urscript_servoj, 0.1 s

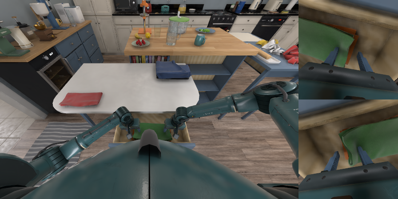R joints 77 33 -125 99 -113 43 -101, 383 -134 717, 4 14 -99, 0 99 14, 58. L joints 23 25 -52 97 37 -84 49, 384 99 717, 4 -14 -99, 0 99 -14, 58. Torso joints 415. Base. Head 0 49. Camera 107 0 1340, 66 0 -75, 0 -100 0
servoj([1.3361, 0.5705, -2.1850, 1.7281, -1.9724, 0.7553, -1.7690]) # right
rq_move(122) # right
servoj([0.3949, 0.4442, -0.9033, 1.6959, 0.6413, -1.4725, 0.8573]) # left
rq_move(121) # left
set_torso([0.415])
set_base([0.000, 0.000, 0.0000])
set_head([0.0010, 0.8516])

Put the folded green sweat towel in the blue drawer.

servoj([1.3416, 0.5628, -2.1883, 1.7298, -1.9759, 0.7765, -1.7574]) # right
rq_move(121) # right
servoj([0.3972, 0.4459, -0.9048, 1.6989, 0.6381, -1.4808, 0.8597]) # left
